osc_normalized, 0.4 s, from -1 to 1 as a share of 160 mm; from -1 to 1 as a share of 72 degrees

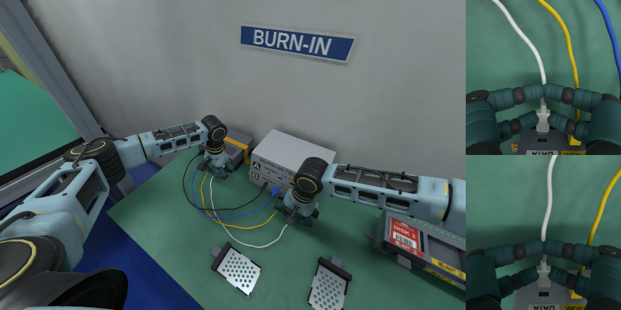R 464 -47 27, 6 -1 -100, 22 97 0, 0, tips 19 -5 106, 19 5 106, -19 12 107, -19 -12 107. L 533 254 29, 0 0 -100, 21 98 0, 0, tips 19 5 108, 19 -6 107, -19 -12 107, -19 12 107. Base. Camera 131 31 576, 67 26 -70, 37 -93 0

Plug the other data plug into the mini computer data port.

[0.060, -0.013, -0.003, -0.002, -0.005, 0.000, 1.00, 0.000, 0.000, 0.000, 0.000, 0.000, 0.000, 0.000, 0.000, 0.000, 0.000, 0.000, 0.000, 0.060, -0.010, -0.002, -0.003, -0.002, -0.006, 1.00, 0.000, 0.000, 0.000, 0.000, 0.000, 0.000, 0.000, 0.000, 0.000, 0.000, 0.000, 0.000, 0.000, 0.000, 0.000]
